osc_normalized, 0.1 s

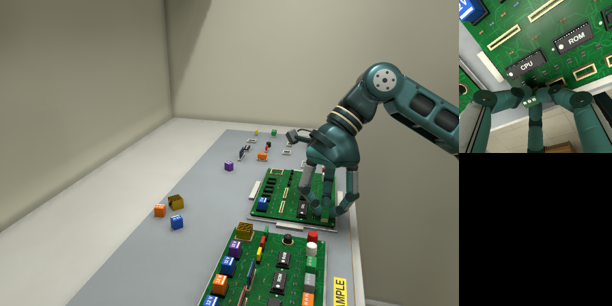R 386 -40 42, 4 10 -99, -97 -24 -6, 8, tips 0 -14 151, 8 5 148, -12 7 151. Base. Camera 560 524 388, 1 -92 -38, -100 -1 0

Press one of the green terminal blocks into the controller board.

[0.007, -0.003, 0.028, 0.000, 0.000, 0.000, 1.00, 0.000, 0.000, 0.000, 0.000, 0.000, 0.000, 0.000, 0.000, 0.000, 0.000, 0.000, 0.000]
